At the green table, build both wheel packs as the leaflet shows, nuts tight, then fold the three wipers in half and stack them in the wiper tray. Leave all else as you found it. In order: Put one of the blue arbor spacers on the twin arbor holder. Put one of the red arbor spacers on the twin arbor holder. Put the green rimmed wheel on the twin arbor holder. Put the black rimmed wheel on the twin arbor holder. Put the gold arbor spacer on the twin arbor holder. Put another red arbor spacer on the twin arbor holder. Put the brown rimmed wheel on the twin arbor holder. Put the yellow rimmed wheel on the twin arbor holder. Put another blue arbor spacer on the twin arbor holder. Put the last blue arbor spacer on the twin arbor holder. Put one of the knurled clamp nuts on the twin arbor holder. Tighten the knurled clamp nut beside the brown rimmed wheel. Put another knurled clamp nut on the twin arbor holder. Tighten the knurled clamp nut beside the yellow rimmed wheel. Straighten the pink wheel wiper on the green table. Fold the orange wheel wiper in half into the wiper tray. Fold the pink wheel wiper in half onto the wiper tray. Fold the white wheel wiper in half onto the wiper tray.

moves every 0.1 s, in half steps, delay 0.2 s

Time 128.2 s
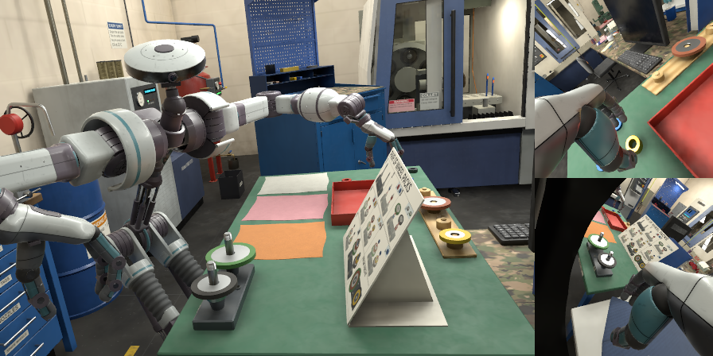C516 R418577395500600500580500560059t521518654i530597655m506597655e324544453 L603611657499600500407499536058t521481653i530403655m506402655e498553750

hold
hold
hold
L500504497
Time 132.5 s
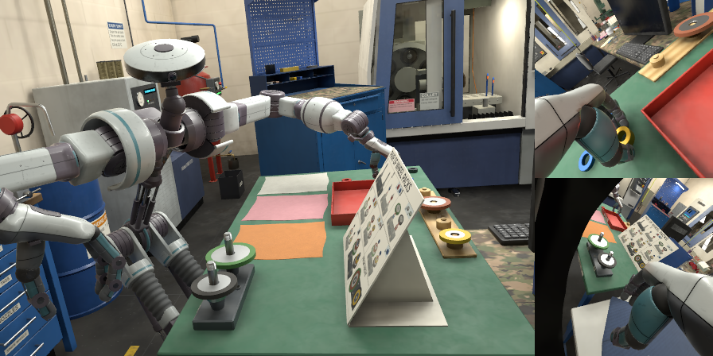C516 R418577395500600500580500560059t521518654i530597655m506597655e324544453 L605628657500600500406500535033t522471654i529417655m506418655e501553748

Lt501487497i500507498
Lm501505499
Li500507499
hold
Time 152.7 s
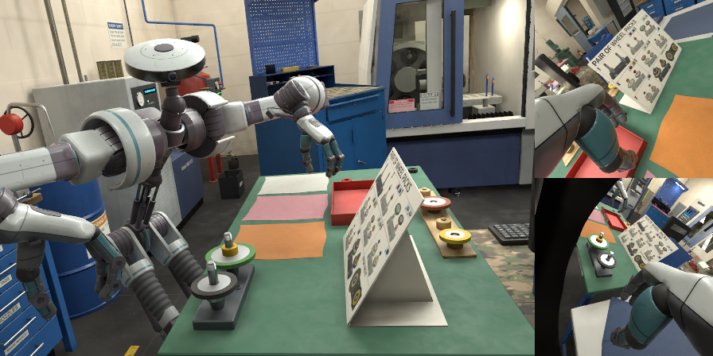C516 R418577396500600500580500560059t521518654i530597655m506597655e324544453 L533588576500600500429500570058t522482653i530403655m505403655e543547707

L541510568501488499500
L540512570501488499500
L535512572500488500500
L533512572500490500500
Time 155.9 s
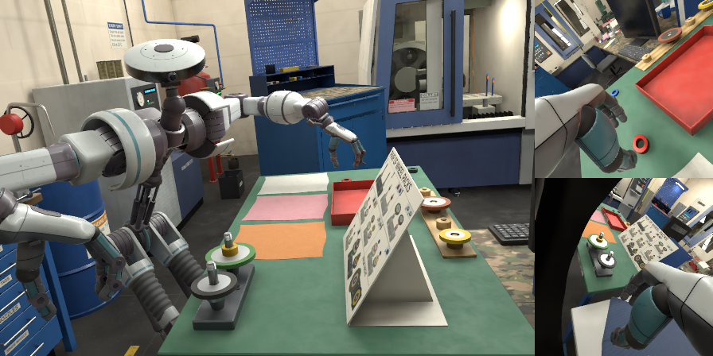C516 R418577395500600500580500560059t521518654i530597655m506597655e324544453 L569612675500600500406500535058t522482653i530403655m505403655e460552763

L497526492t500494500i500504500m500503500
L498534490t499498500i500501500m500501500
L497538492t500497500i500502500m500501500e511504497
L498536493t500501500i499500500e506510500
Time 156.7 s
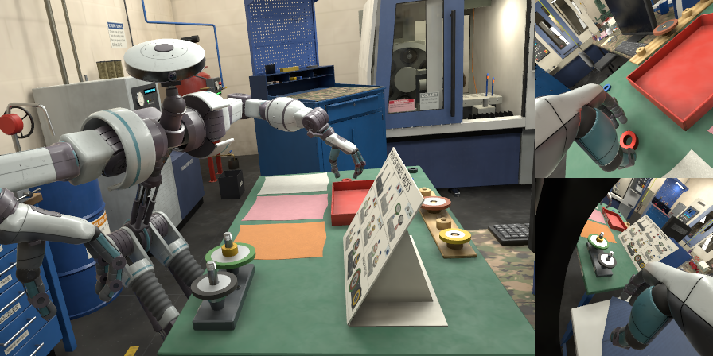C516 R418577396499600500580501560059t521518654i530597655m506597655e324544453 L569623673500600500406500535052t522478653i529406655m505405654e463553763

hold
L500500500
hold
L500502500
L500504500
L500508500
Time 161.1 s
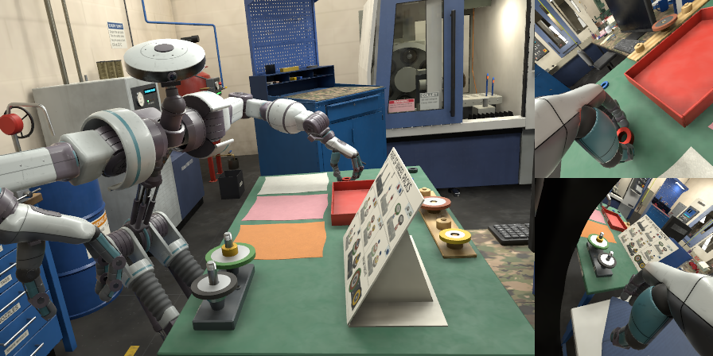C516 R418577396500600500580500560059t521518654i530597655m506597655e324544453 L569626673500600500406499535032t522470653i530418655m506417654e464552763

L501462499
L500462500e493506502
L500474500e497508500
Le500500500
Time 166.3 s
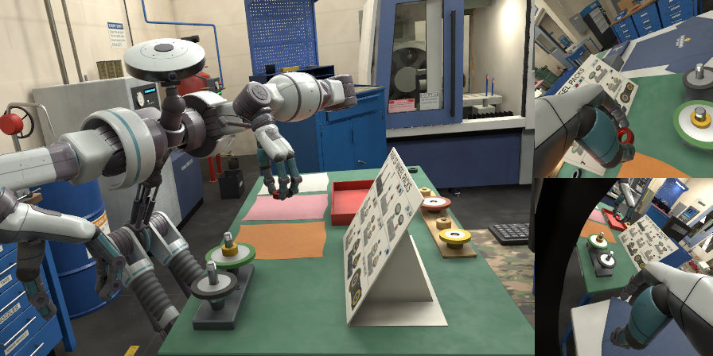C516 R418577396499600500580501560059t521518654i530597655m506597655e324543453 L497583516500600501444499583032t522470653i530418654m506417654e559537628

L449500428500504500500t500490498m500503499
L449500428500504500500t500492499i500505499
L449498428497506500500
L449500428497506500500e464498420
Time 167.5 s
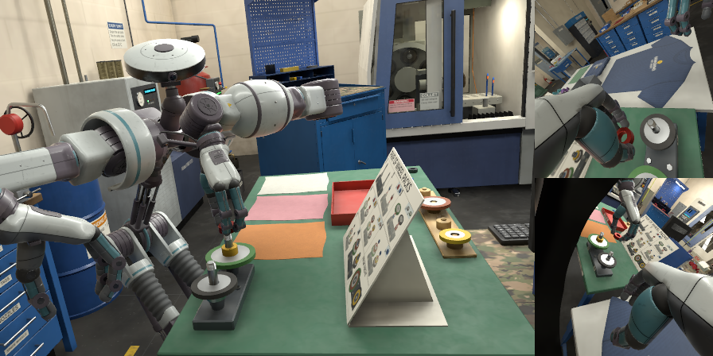C516 R418577395499600500580501560059t521518654i530597655m506597655e324544453 L466583470499600501453499588031t522470653i530418655m505417654e538535577

L471500458e468480469
L480498471497502500500e475460483
L491498486e484470491
Lt500490498i500506499m500503499e497488500
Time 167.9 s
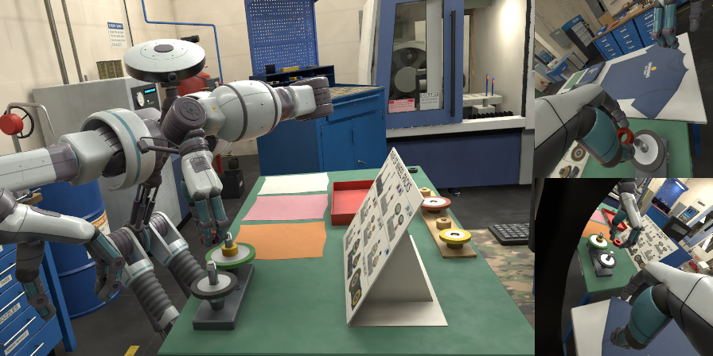C516 R418577395499600500580500560059t521518654i530597655m506597655e324544453 L459583459500600500455500589031t522470653i530418655m505417654e529532566

Lt500492498i500505499
Lt500493499
L500502500
L500504500501500501500m501502499
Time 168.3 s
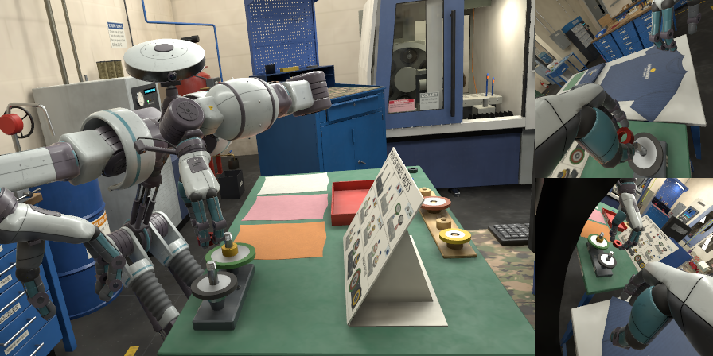C516 R418577396500600500580500560059t521518654i530597655m506597655e324544453 L458583458500600499455500589032t522470653i530418655m505417654e527528566

L500510500i500504499
L500516500
L499522501
L499528501501500501500
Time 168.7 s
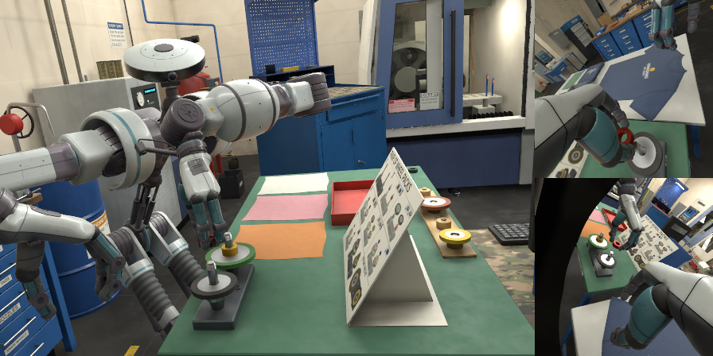C516 R418577396500600500580500560059t521518654i530597655m506597655e324544453 L458584458499600500455500589032t522470653i531418655m506417654e528529566

L500532500
L500530500
L500526500e501506499
L499518501
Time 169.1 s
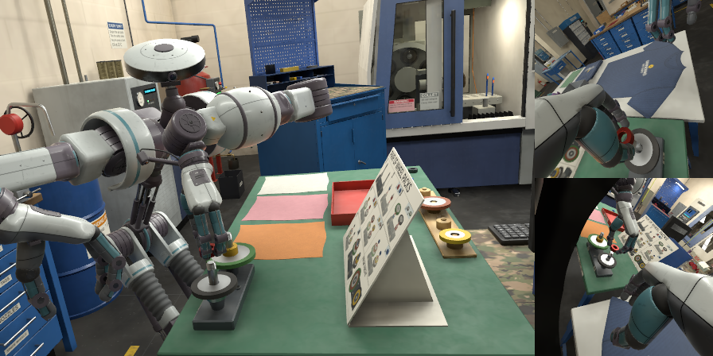C516 R418577395500600500580500560059t521518654i530597655m506597655e324544453 L458590458499600501455499589032t522470653i531418655m506417654e528533565

L499512501
hold
L500504500
hold
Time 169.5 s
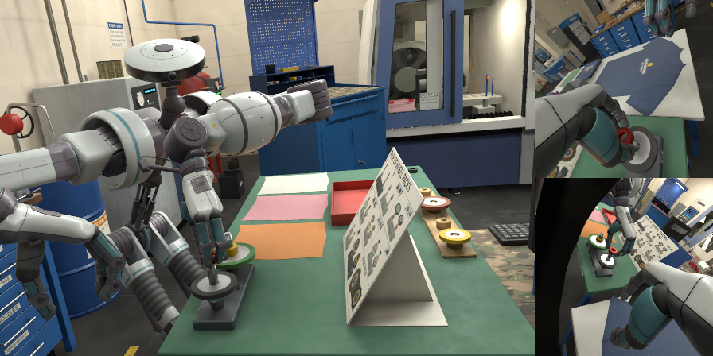C516 R418577396500600500580500560059t521518654i530597655m506597655e324544453 L458594458499600501455499589032t522470653i531418655m506417654e528534565

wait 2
L500500500
L500502500
L500506500
L500506500
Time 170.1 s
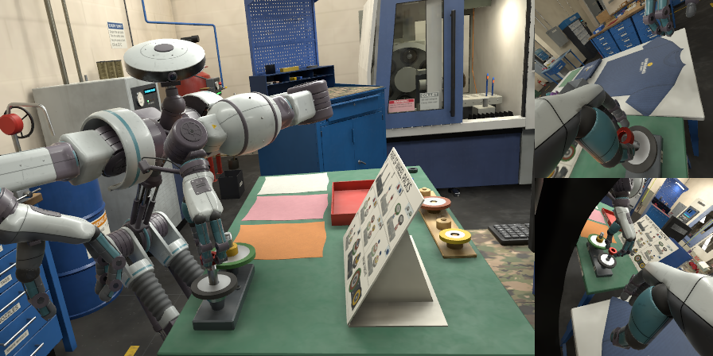C516 R418577396500600500580500560059t521518654i530597655m506597655e324544453 L458594458499600501455499589032t522470653i531418655m506417654e528534565

L500506500
L500504500
L500506500
L500506500
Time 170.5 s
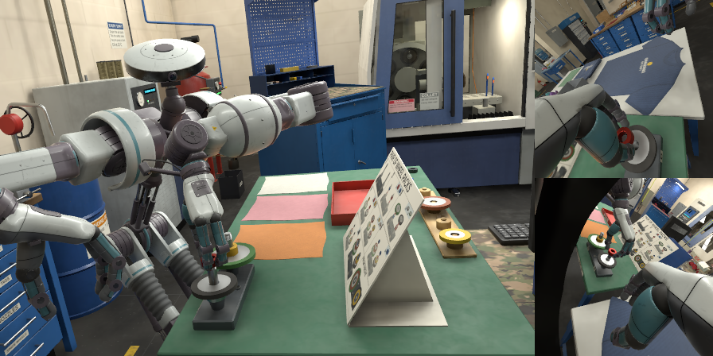C516 R418577395500600500580500560059t521518654i530597655m506597655e324544453 L458595458498600501455499589032t522470653i531418655m506417654e528535565

L500508500
L500510500
L500512500
L500512500
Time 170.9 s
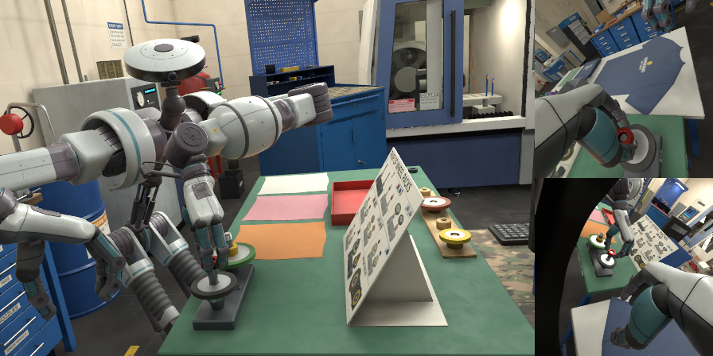C516 R418577396500600500580500560059t521518654i530597655m506597655e324544453 L458597458499600501455499589032t522470653i531418655m506417654e528536565

L500512500
L500512500
L500512500
L500512500
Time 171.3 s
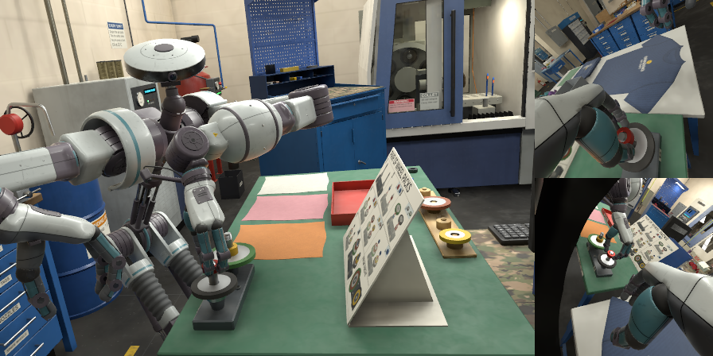C516 R418577396500600500580500560059t521518654i530597655m506597655e324544453 L458599458498600501455499589032t522470653i531418655m506417654e529538565

L500512500t502492499
L500512500
L500512500
L500512500
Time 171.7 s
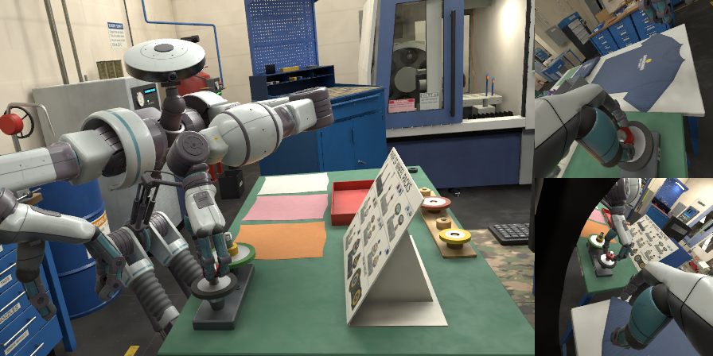C516 R418577395500600500580500560059t521518654i530597655m506597655e324544453 L458602458499600501455499589032t522470653i531418655m506417654e529539564

L499512499e499498499
L499512499e499498499
L500510500e500516497
L500512500e503530500
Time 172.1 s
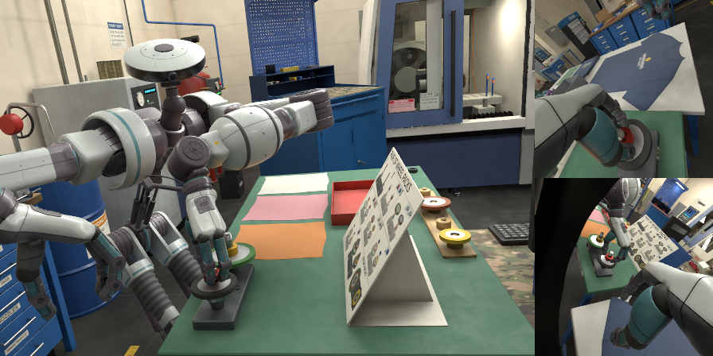C516 R418577396500600500580500560059t521518654i530597655m506597655e324544453 L458604458499600501455499589032t523470653i531418655m506417654e529540564

L500514500e504534501
L500510500e500534497
L500516500t500492498i499504499
L500514500
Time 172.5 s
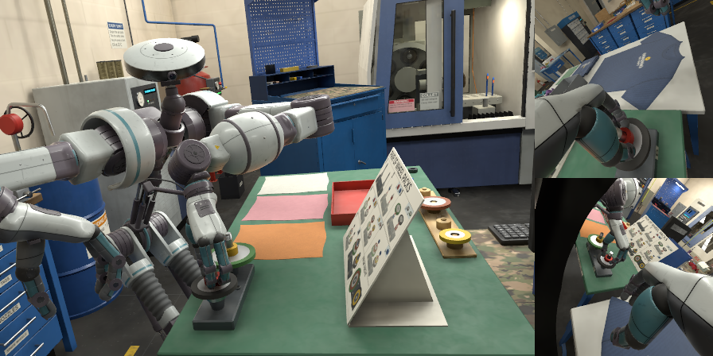C516 R418577395500600500580500560059t521518654i530597655m506597655e324543453 L458606458498600501455499589031t523470653i531418655m506417654e529544564

R501502499 L500500500t500490498i499505499m500503500
R501504499 Lt500490498
Lm500504499
hold
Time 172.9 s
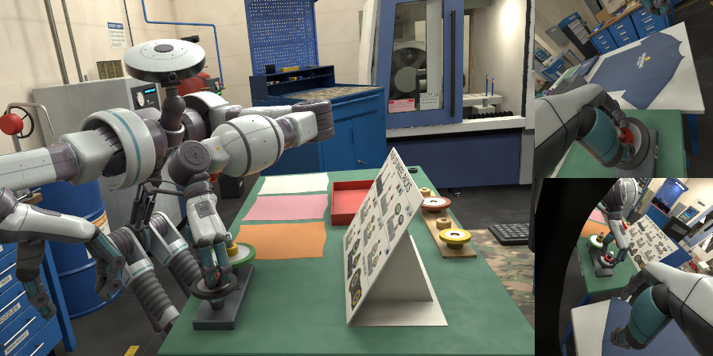C516 R418577396500600500580500560059t521518654i530597655m506597655e324544453 L458606458498600500455499589031t523469653i530418655m506417654e529548564

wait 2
Lt500493498i500504499m500503499
L500502500501500499500t500498500i500501500m500501500
Lt500501500i500499500m500499500
hold
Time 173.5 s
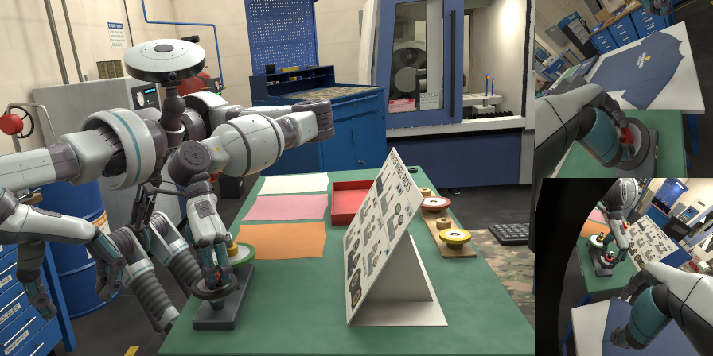C516 R418577396500600500580500560059t521518654i530597655m506597655e324544453 L458607458499600501455499589031t523470653i530418655m505417654e529548564

L500500500i500499500m500499500
Lt500501500i500498500m500499500
Lt500503500i500496500m500496500
Lt500508500i500489500m500492500
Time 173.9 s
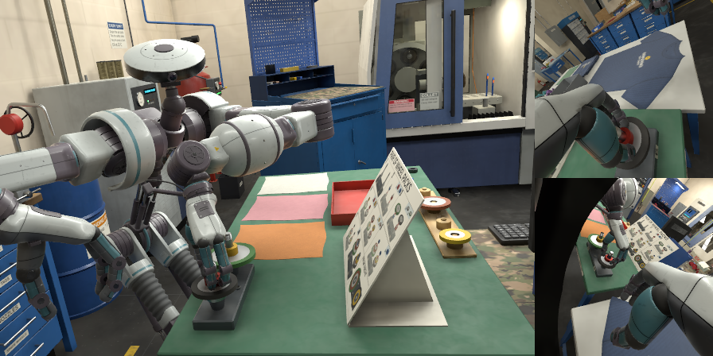C516 R418577396500600500580500560059t521518654i530597655m506597655e324544453 L458606458499600501455499589034t523471653i530417655m505415655e529547564

Lt499509500i500485500m500490500
Li500485499
Lt499502500i500490499
Li500499500
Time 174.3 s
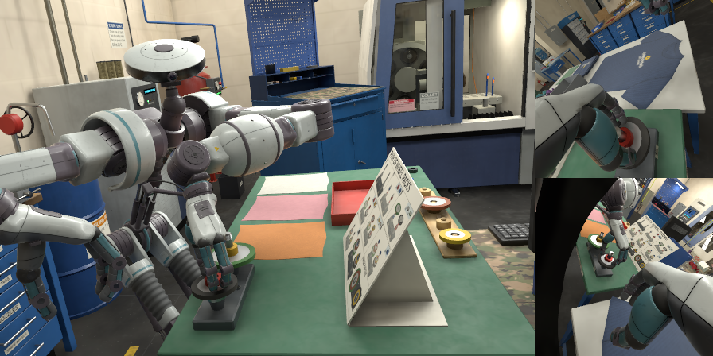C516 R418577396500600500580500560059t521518654i530597655m506597655e324544453 L458606458499600501455499589053t522479653i530404655m505406655e529547564

Li500504501m501499500
Li500505501
hold
Li500502500
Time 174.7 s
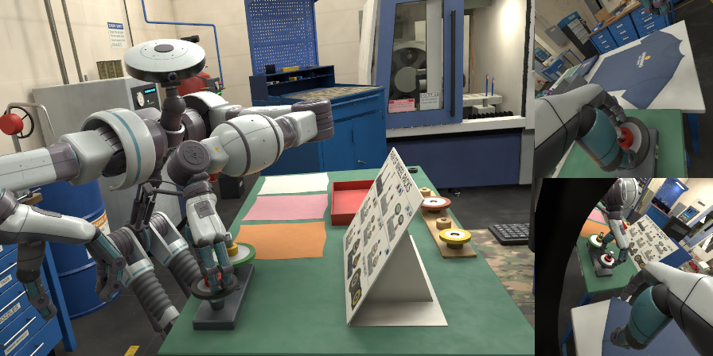C516 R418577396500600500580500560059t521518654i530597655m506597655e324544453 L458606458499600501455499589057t521480653i530401655m506404654e529547564

Li500502500
hold
hold
L500488500t500501500
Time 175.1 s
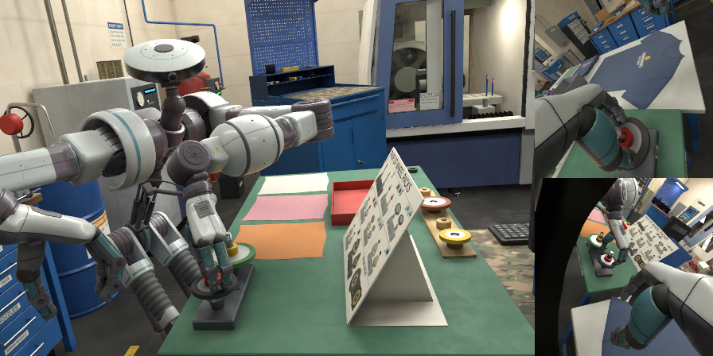C516 R418577396500600500580500560059t521518654i530597655m506597655e324544453 L458606458499600501455499589056t521480653i530404655m506404655e529547564

L500474500t500502500i500499500m500498500
L501454499
L501442501i500498500e499468501
L505434507t500502500i500498500m500498500e502460507
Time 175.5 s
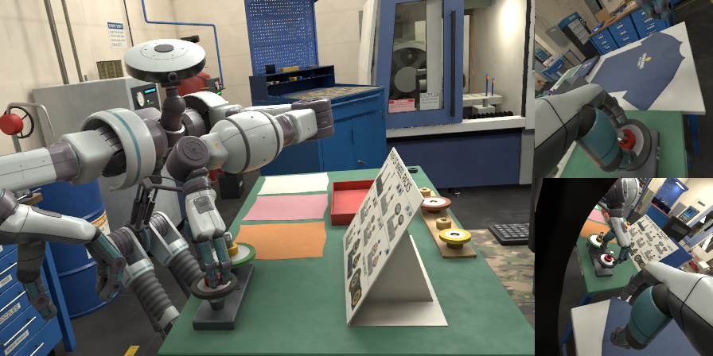C516 R418578396500600500580500560059t521518654i530597655m506597655e324544453 L458603458499600501455499589057t521481653i530404655m506403655e529546564

L511436515t500501500m500499500e511460518
L520446529t500503500i500497500m500498500
L528460541501498501500t500501500i500498500
L536474553t500503500i500497500m500497500
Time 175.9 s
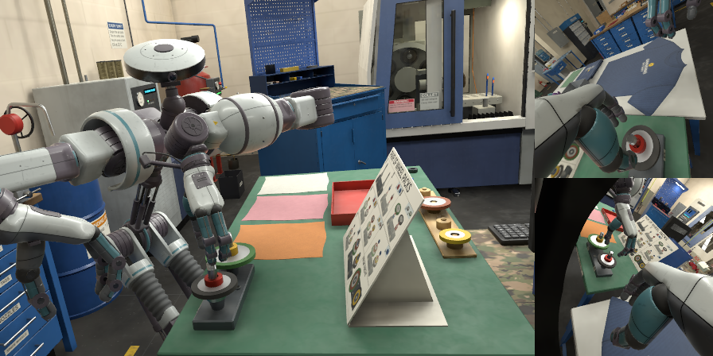C516 R418577395500600500580500560059t521518654i530597655m506597655e324544453 L459590460499600501455499589061t521483653i530402655m506401655e530539565

L543486563500496500500t500501500i500499500m500499500e540488554
L547494571t500504500i500497500m500497500
L548496572501496499500t500501500i500499500m500499500
L547498574t500504500i500496500m500496500
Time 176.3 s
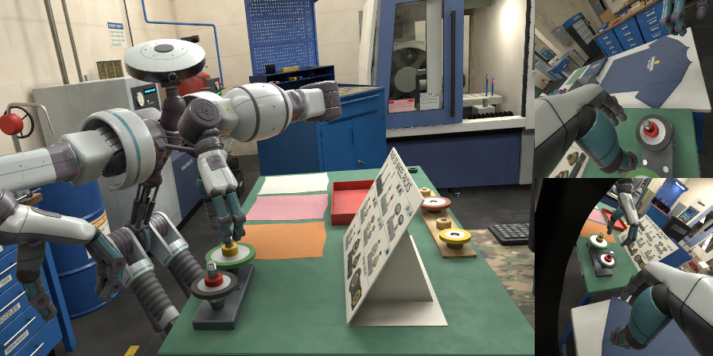C516 R418578395500600500580500560059t521518654i530597655m506597655e324544453 L467585472499600500453499588065t521485653i530399655m506399655e537536575

L547498571503496500500t500501500i500499500m500499500e543496573
L548498572t500504500i500496500m500496500e541496577
L548498572500496500500t501502500i500499500m500499500e537496579
L548500575t501504500i500496500m500496500
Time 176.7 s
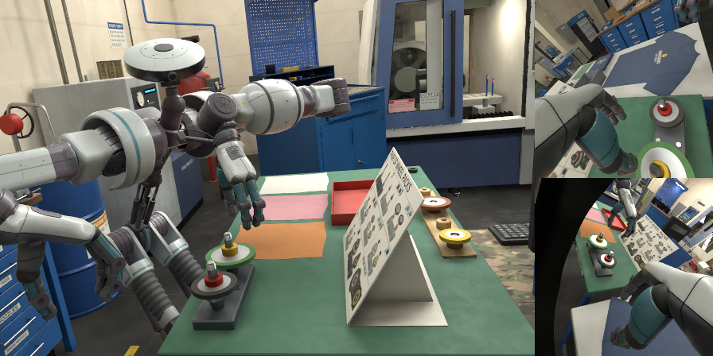C516 R418577395500600500580500560059t521518654i530597655m506597655e324544453 L476584487499600501451499587071t521488653i530396655m506396654e546536590

L548494572501496499500t500502500i500499500m500499500
L548498572t500504500i500496500m500496500
L548498569503496500500t500502500i500498500m500498500e528500586
L549500571501496501500t500504500i500496500m500496500e522500589
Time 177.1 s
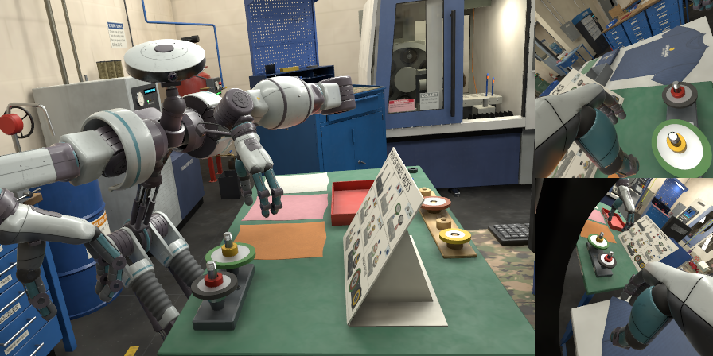C516 R418577396500600500580500560059t521518654i530597655m506597655e324544453 L486584502500600500449500586078t521491653i530393655m506393654e553536607

L551500572500496500500t500502500i500498500m500498500
L552502571501496499500t500503500i500497500m500497500
L554502569501494499500
L555504568501494501500t500503500i500497500m500497500e507506595
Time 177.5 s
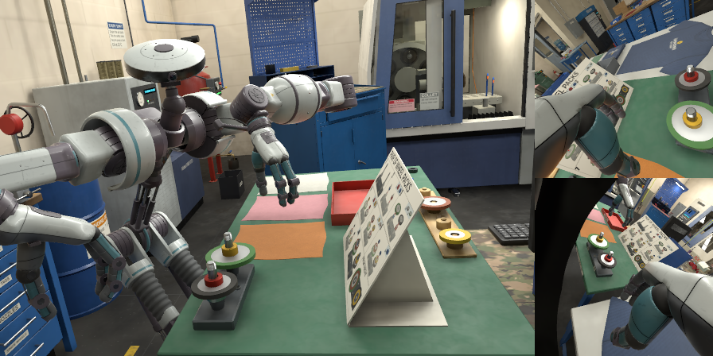C516 R418578396500600500580500560059t521518654i530597655m506597655e324544453 L497584517500600500447500585085t521495653i530389655m506389654e558538626

L555504568501494501500e504504600
L555502568t500503500i500498500m500498500
L552502568501496499500i499498500m500498500
L554506569501494499500t500502500i499498500m500498500
